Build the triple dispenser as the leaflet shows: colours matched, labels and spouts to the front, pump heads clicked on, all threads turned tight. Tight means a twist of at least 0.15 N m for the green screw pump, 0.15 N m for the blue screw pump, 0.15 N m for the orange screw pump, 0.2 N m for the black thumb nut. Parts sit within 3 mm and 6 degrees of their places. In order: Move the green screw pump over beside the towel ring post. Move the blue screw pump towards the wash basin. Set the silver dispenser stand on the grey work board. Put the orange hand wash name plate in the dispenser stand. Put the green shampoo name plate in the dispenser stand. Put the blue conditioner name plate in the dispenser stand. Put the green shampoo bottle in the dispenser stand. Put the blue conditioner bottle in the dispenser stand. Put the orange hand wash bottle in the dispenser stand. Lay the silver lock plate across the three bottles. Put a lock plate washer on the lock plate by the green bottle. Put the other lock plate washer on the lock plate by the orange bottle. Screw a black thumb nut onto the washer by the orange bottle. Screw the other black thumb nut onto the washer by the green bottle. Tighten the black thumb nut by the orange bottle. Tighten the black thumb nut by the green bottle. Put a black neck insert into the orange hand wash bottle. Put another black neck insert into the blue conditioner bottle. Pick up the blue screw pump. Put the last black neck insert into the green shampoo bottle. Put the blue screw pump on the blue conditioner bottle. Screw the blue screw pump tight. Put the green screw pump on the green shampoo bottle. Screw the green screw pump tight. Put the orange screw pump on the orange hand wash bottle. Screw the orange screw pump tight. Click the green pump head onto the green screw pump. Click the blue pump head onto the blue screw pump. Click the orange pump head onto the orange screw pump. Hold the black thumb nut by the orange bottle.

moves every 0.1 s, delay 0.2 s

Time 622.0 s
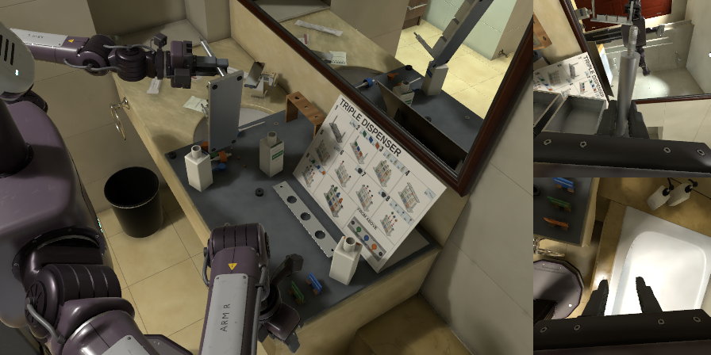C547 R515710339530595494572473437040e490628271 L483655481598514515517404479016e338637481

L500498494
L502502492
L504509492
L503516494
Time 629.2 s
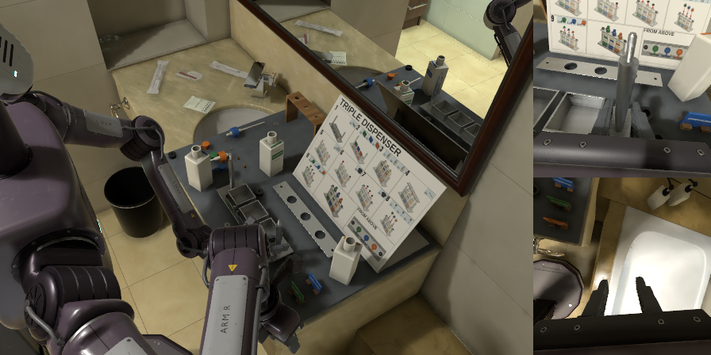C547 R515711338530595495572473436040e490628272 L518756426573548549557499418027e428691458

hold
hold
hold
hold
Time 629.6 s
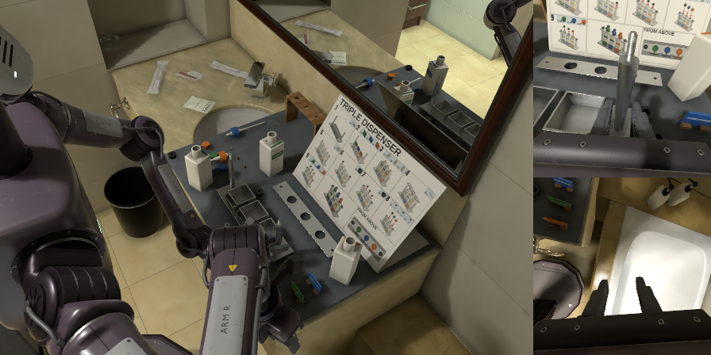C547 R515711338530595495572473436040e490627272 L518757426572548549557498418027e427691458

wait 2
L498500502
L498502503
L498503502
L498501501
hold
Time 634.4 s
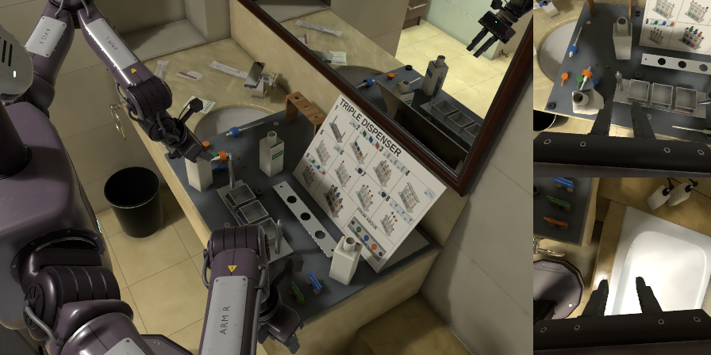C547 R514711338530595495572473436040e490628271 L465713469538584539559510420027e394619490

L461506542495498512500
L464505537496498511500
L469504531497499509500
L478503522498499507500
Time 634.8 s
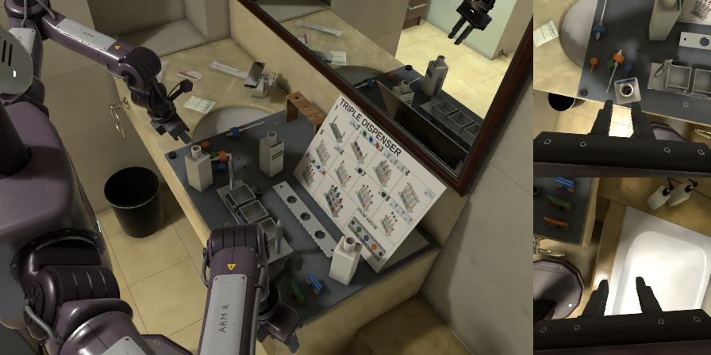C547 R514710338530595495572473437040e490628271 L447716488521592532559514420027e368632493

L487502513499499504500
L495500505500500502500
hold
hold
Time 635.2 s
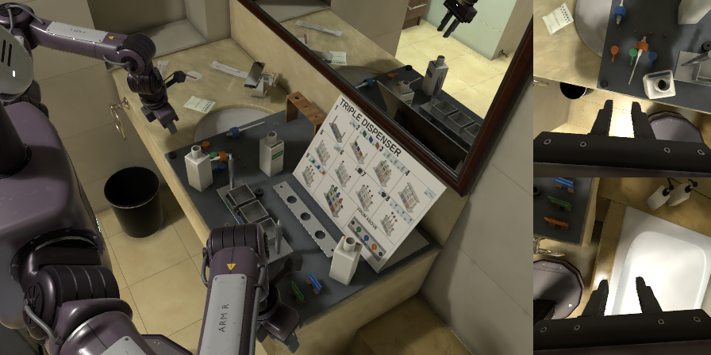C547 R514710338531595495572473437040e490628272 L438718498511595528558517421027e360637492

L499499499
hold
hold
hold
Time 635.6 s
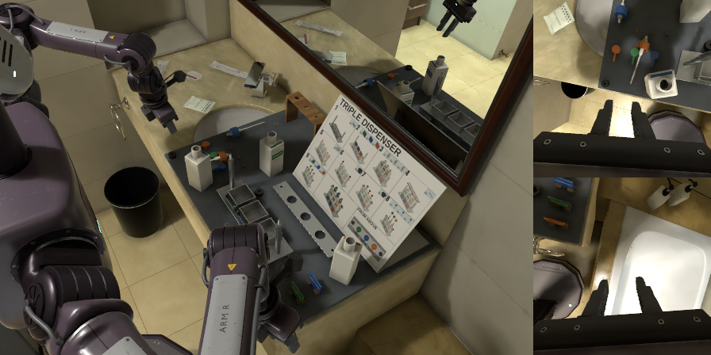C547 R514710338531595495572473437040e490628272 L437717499510595529558518421027e360637492

L500499499
hold
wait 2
B504504500
B513512500
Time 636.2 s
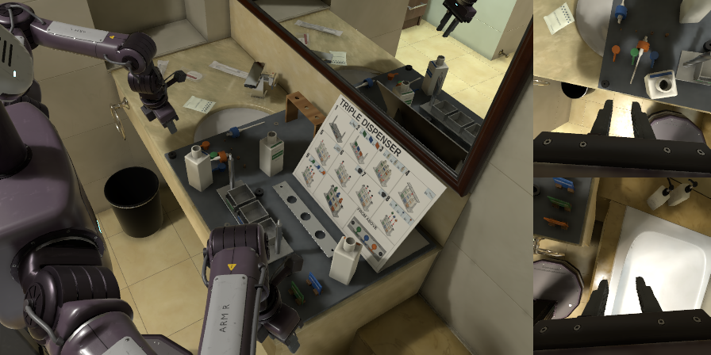C547 R515710338531595495572473437040e490628272 L438717499510595529558518421027e360636492

B524522499
B534530499
B540535499
B541537499
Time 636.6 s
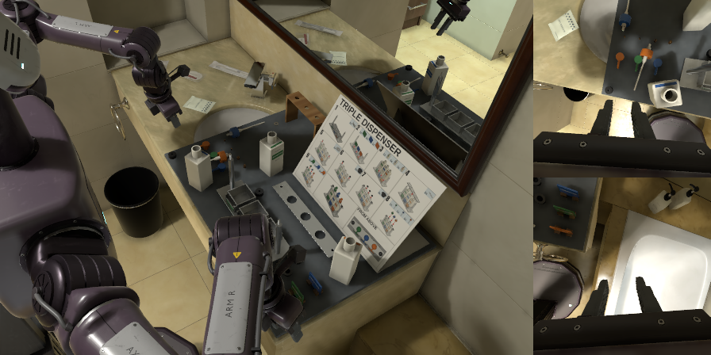C547 R517710346531595495572473436040e493627279 L440716507511595529558518421027e363636499

B538536499
B532530500
B524521500
B513511500
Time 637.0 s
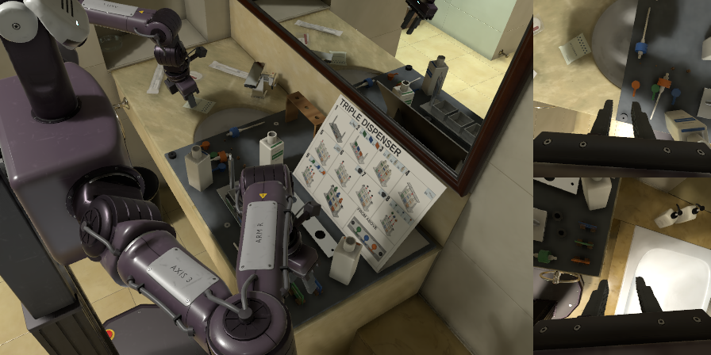C547 R525711371530595494572473436040e500628301 L449718531510595528558517420027e370636522

hold
hold
hold
hold
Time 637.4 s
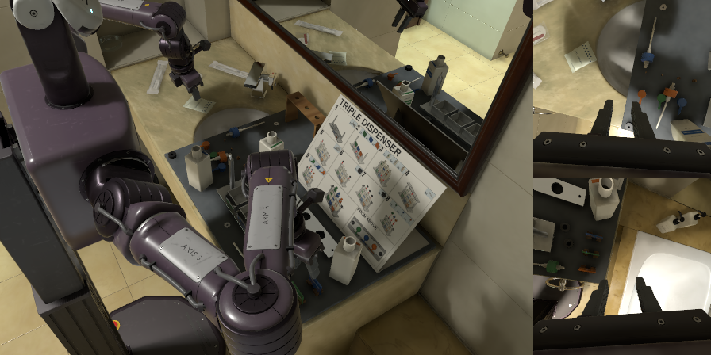C547 R527710376530595494572473436040e502629309 L450717537510595528558517420027e373637530

hold
hold
hold
hold
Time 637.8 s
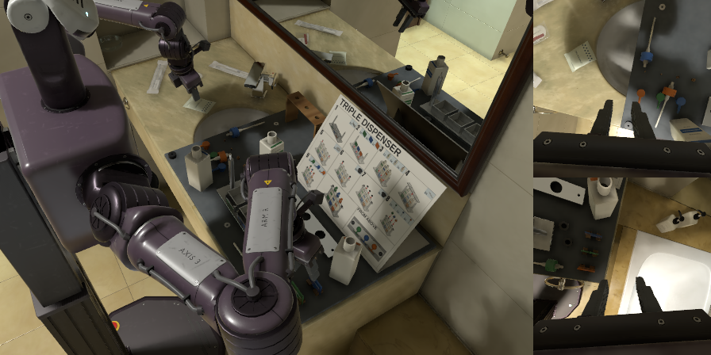C547 R527710376530595494572473436040e502628309 L450717536510595529558518420027e373636530

hold
hold
R498506501499495502484
R495514503497488504500
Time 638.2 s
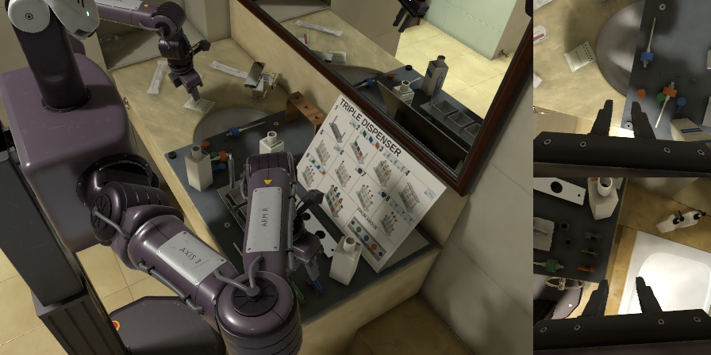C547 R527710376531595495572473436040e502628309 L450717536511595529558518420027e373636530

R492524505495479506500
R489534507494471509500e512512509
R486540508494465510500e513519509
R486543508495462511500e513522510
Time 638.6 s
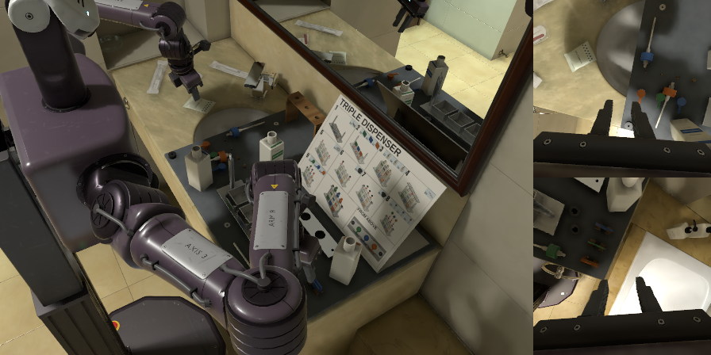C547 R524719378524597495587476457033e504628311 L450717536510595529558518420027e373636530

R486542509497462511500e512522511
R486541509499463510500e511520512
R487535507500468508500e509519510
R490527506500474507500e507517508
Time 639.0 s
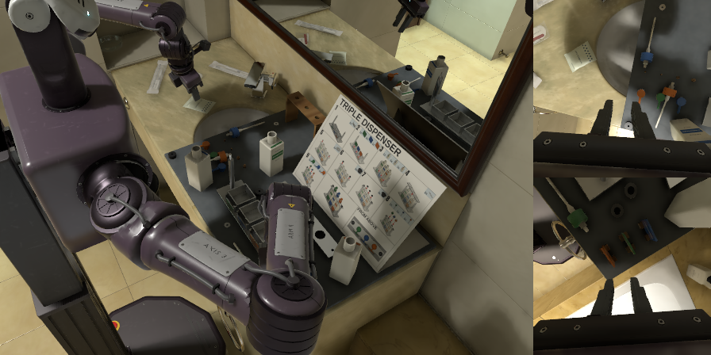C547 R518738382509600498599491513024e510637316 L450717536510595529558518420027e373636530

R493518504501482505500
R495511502501489503500
hold
R499501499
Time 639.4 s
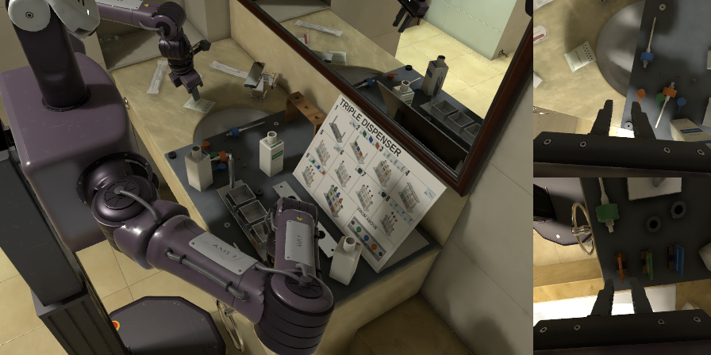C547 R515749384500600500589500547024e513644320 L450717536510595529558518420027e373636530

hold
hold
R499505501
R499512502
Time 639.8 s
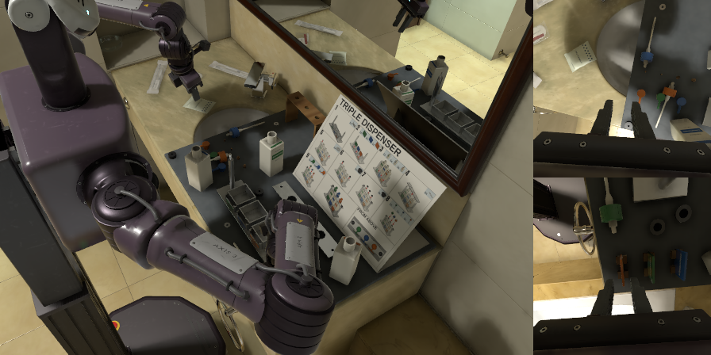C547 R514750385500600500587500549024e514644320 L450717536510595529558518420027e373636530

R499517501
R499519500
R498516499
R499511499e501508501
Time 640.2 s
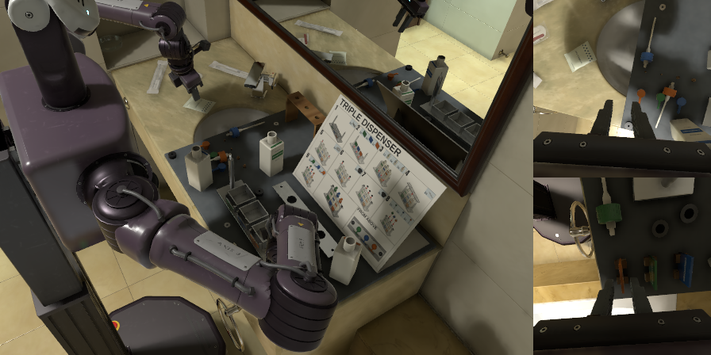C547 R514756385500600500587500548024e515646322 L450717536510595529558518420027e373636530

hold
hold
R500499500
hold
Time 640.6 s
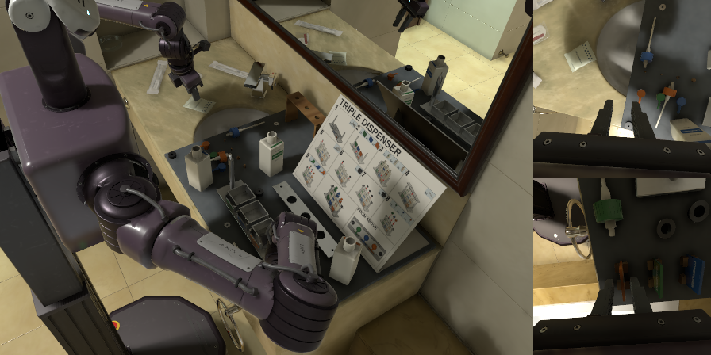C547 R514760385500600500587500548024e516649323 L450717536511595529558518420027e373636530

hold
hold
R499500499500500500476
hold
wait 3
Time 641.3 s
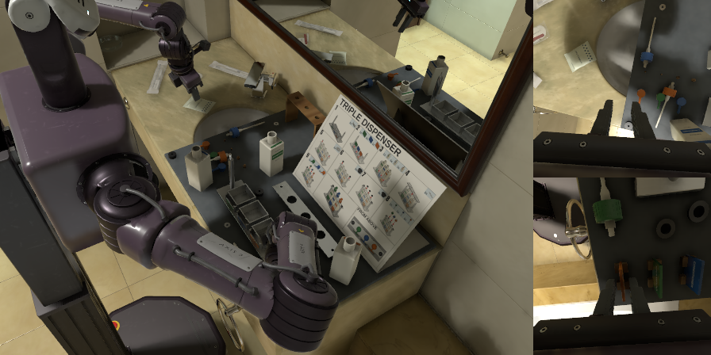C547 R514760385500600500587500548013e516649324 L450717536510595529558518420027e373636530

hold
R499494500
R498485502
R496477511
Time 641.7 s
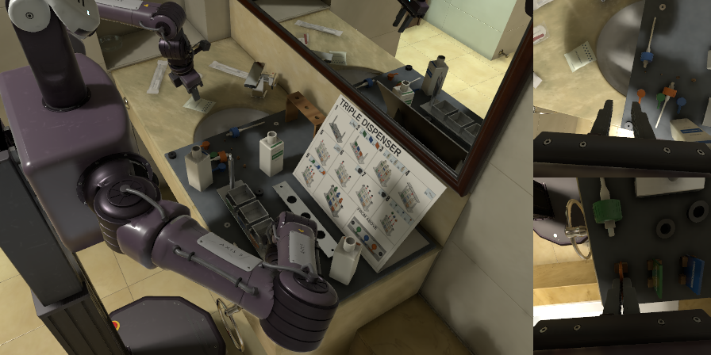C547 R514760385500600500587500548003e516649324 L450717536510595529558518420027e373636530

R491473526
R487472539500499500500
R485474545
R483478549e517491551 Le502498500
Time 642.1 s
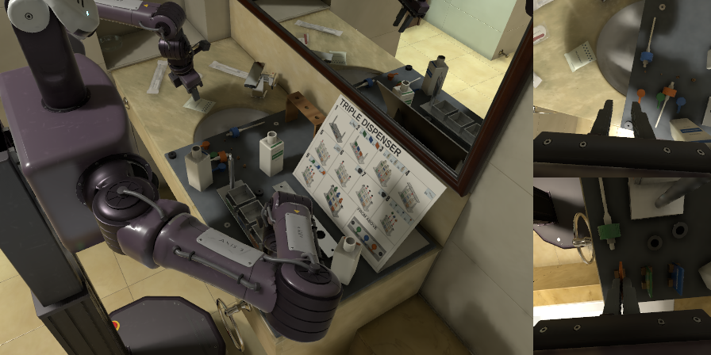C547 R512750393500600500587500549003e517647326 L450717536511595529558518420027e373636530

R483484550
R483490550500499500500
R483495549
R486502541
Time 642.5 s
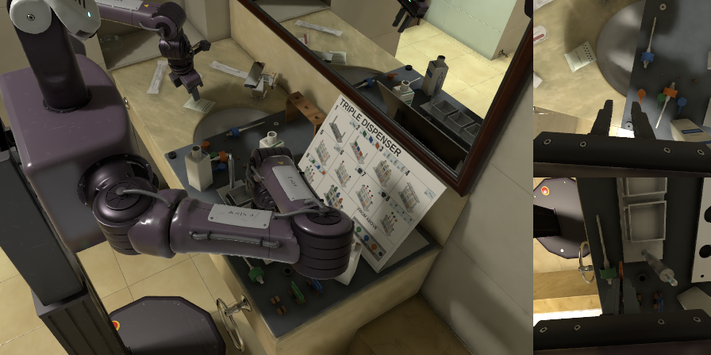C547 R505741416500600500587500549003e525644348 L450717537510595529558518420027e373636530

R490511528
R494516514
R498516504
R500512499
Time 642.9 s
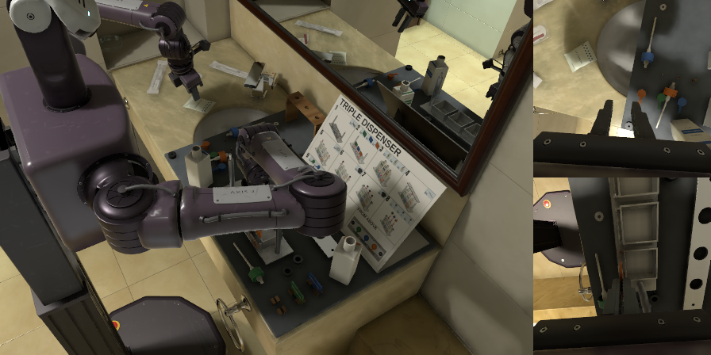C547 R499744432500600499587500550003e525646368 L450718537511595528558517420027e373636530

hold
hold
hold
R499502500
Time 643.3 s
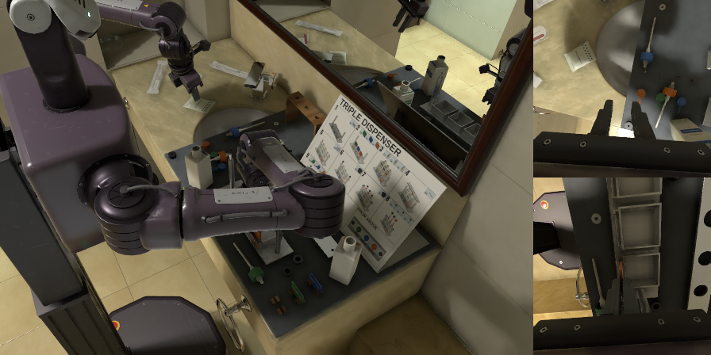C547 R499748432500600500587500550003e525649371 L450717536511595529558518420027e373636530

R499504500
R499504500
hold
R500501499
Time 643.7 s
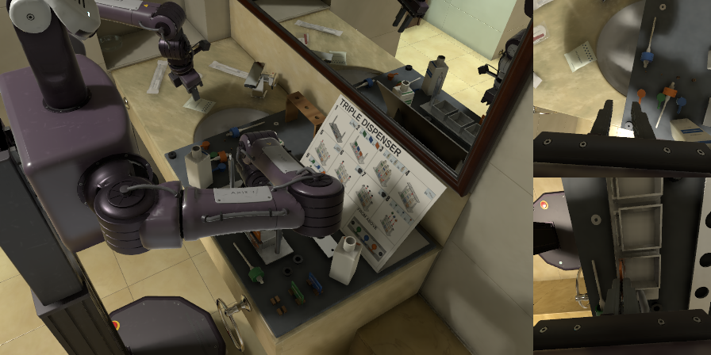C547 R499749433500600500587500550003e525650371 L450717537511595529558517420027e373636530

R501500499
R501500499
hold
R500501499
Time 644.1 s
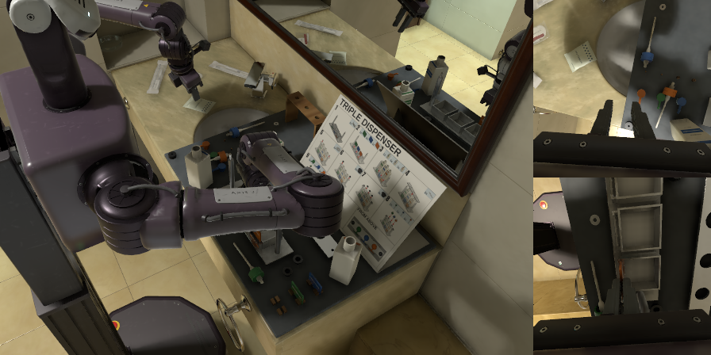C547 R499750433500600500587500550003e525650371 L450717537511595529558517420027e373636530

R500502499
R500504499
R499505499
hold
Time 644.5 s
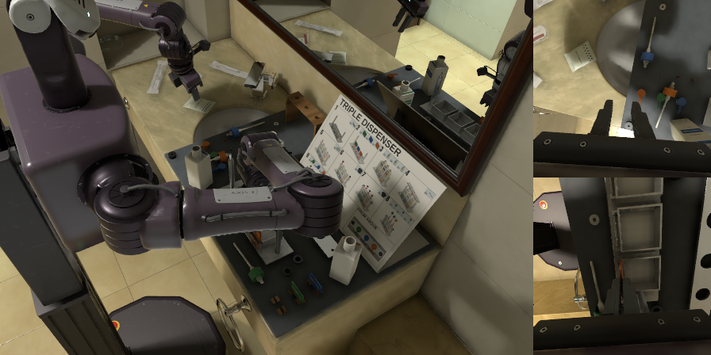C547 R499751433500600500587500550003e525650372 L450717537511595529558517420027e373636530

hold
hold
R500505499
R500510499
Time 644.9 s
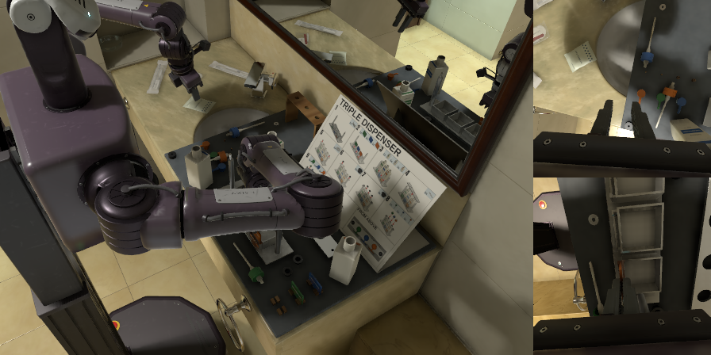C547 R499752433500600500587500550003e525651372 L450717537510595529558518420027e373636530

R499510498
R499508498
R499505499
R500502499501500500511
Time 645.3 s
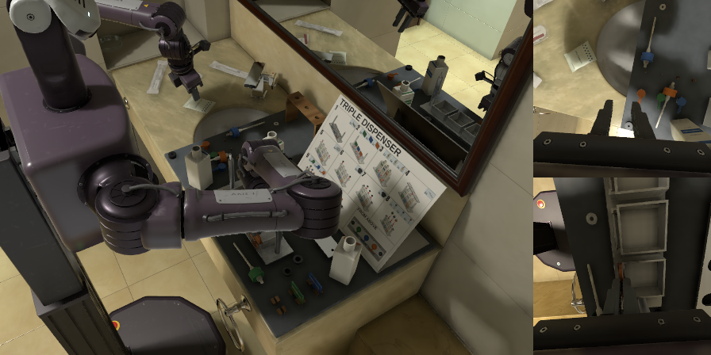C547 R499756433500600500587500550003e525653372 L450717537511595529558517420027e373636530

hold
R499499499500500500500
hold
hold
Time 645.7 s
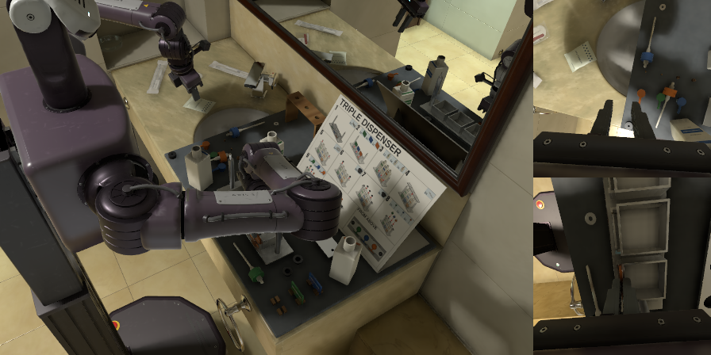C547 R499757433500600500587500550007e525654372 L450717537511595529558518420027e373636530

hold
hold
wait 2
R500490498
R500479498500500500510
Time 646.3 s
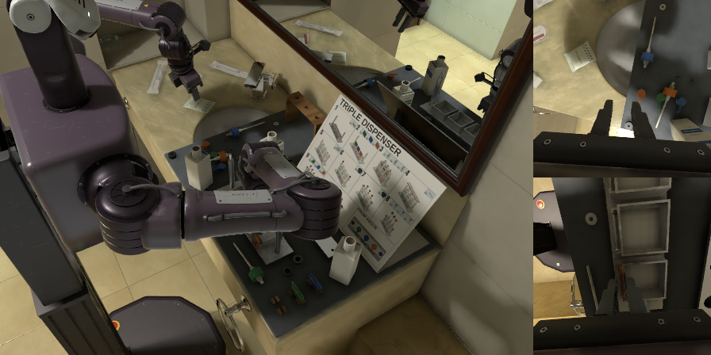C547 R499757433500600500587500550014e524654372 L450717537511595529558517420027e373636530

R499473496
R499473490e502482491
R499483473
R498494457
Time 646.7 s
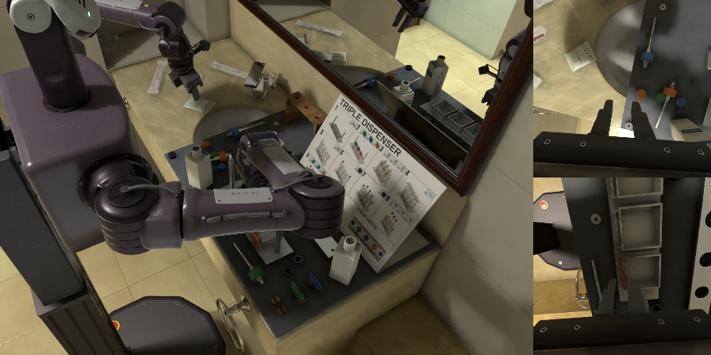C547 R499746431500600500587500550014e525648369 L450717537510595528558517420027e373636530

R497499447
R498500443
R504501443
R513502448
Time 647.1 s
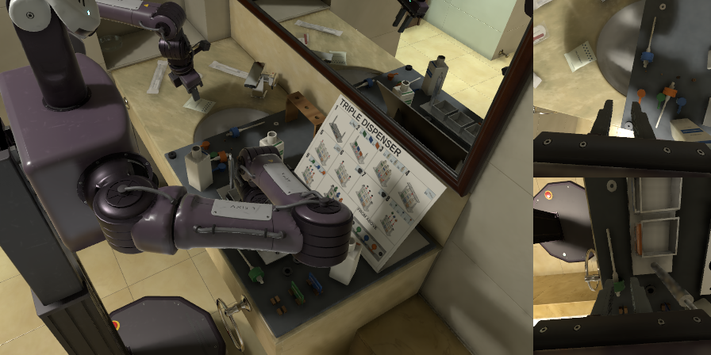C547 R498745413500600500587500550024e526646354 L450717537510595528558517420027e373636530

R529505461
R543508475
R548509488e496497490
R544508497e501497503
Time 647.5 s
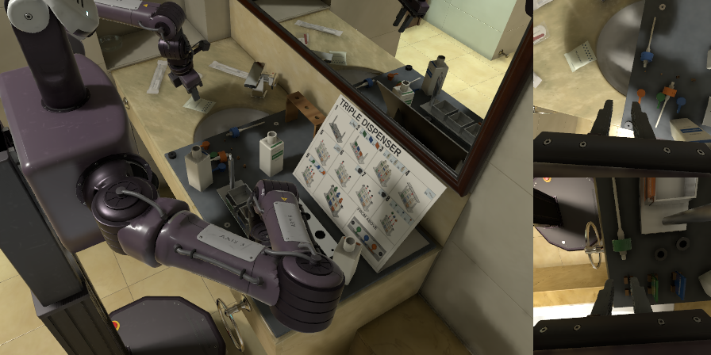C547 R508746393500600501587500550024e519645329 L450717536511595529558518420027e373636530

R532505500
R519502500
R508500499
hold
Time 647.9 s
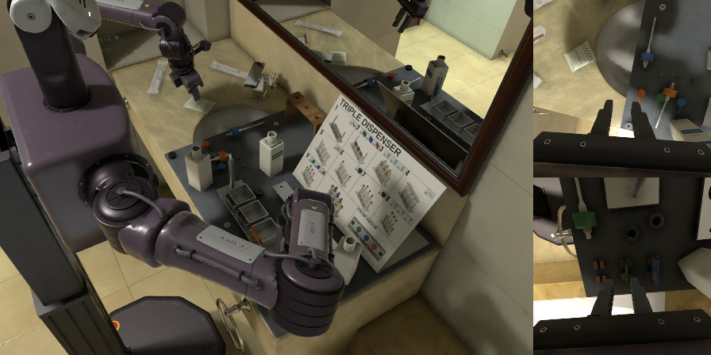C547 R525750392499600500587500550024e518645327 L451718537510595529558518420027e373636530

hold
hold
R499506501
R499513501
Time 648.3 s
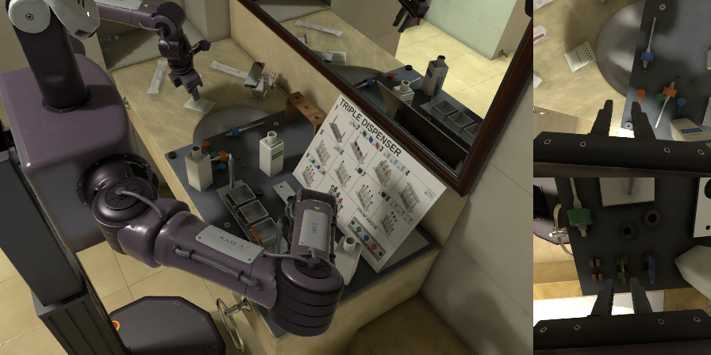C547 R526750392500600500587500550024e518645327 L450717536511595529558518420027e373636530

R499517500
R499519500
R499516500
R499511499500501500500
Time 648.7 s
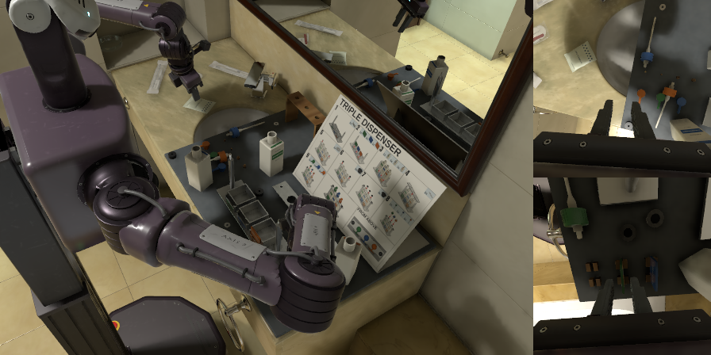C547 R526756392500600500587500550024e519647329 L450717537510595529558518420027e373636530

R499505499
R499501499
hold
hold
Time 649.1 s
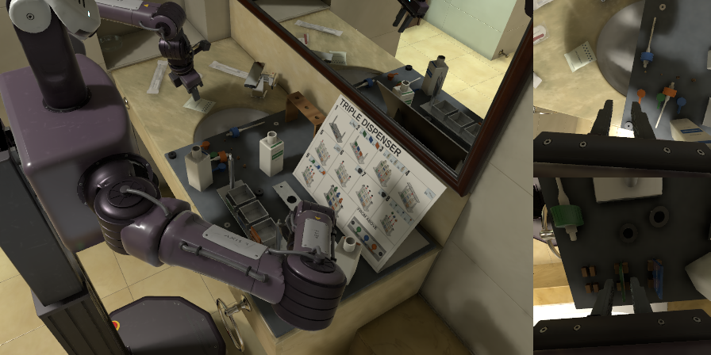C547 R526760392500600500587500549024e519649331 L450717536510595529558518420027e373636530

R500499499500500500476
hold
hold
hold
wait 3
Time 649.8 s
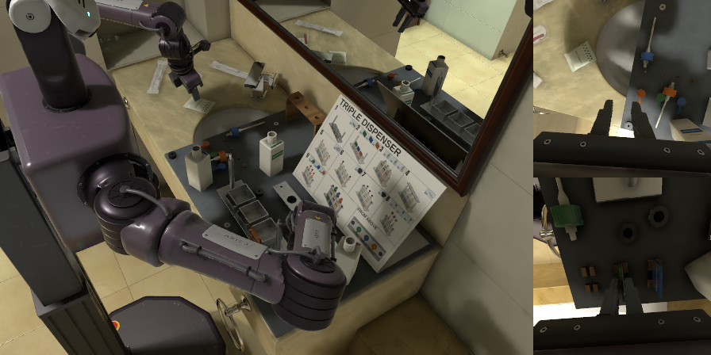C547 R526760392500600500587500549004e519649331 L450717536510595529558518420027e373636530

hold
R499495500
R498485501
R493475508
R486467519
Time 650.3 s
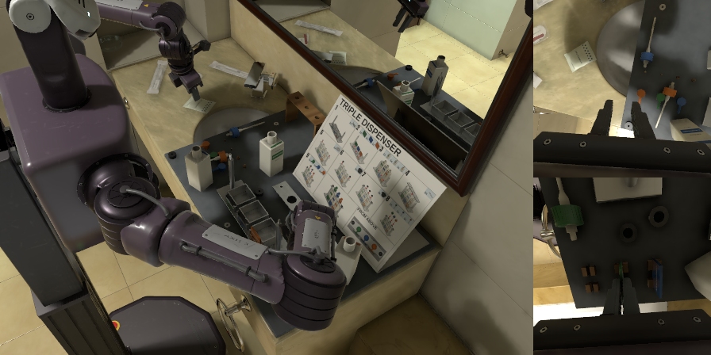C547 R526759392500600500587500549003e519649331 L450717536510595529558518420027e373636530

R481462529e508485520 Le503499501
R479461534e510483527
R477462535
R477463535500499500500e508480534
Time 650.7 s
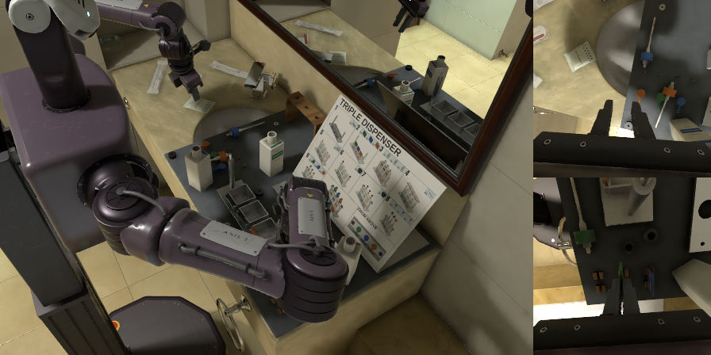C547 R521746400500600500587500549003e521644334 L450717536511595529558518420027e373636530

R477463536e505467541
R476465536e501463543
R474473538e497466546
R472484542e495479552
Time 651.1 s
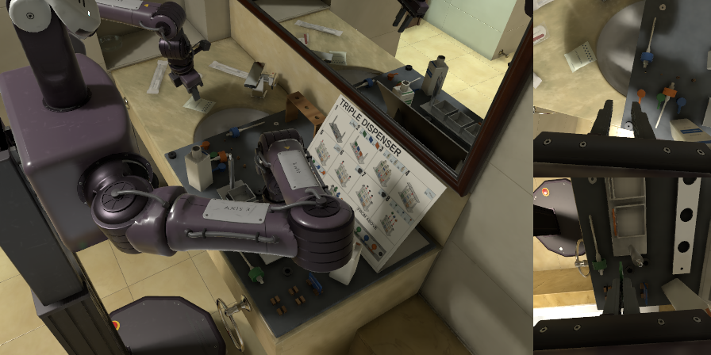C547 R511729416500600500587500550003e524633349 L450717537510595529558518420027e373636530

R471498544e495496554
R472513544e494510555
R473522542e491517554
R474526540e488518550
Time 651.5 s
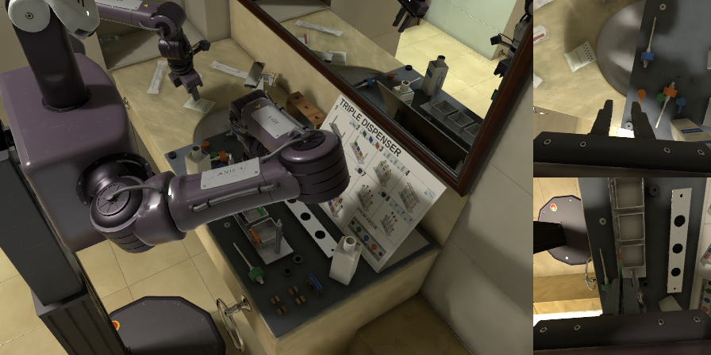C547 R497723438500600499587500550003e521625378 L450717537510595529558518420027e373636530

R474527539
R474527538
R478527532
R486527522
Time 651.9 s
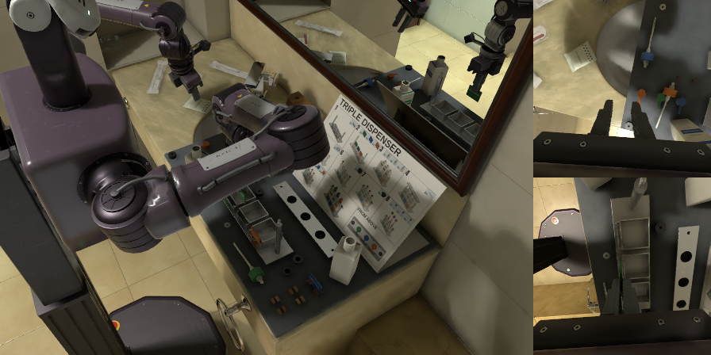C547 R487733454500600499587501550003e517632395 L450717537510595529558518420027e373636530

R494524511
R498519502
R500512498
hold
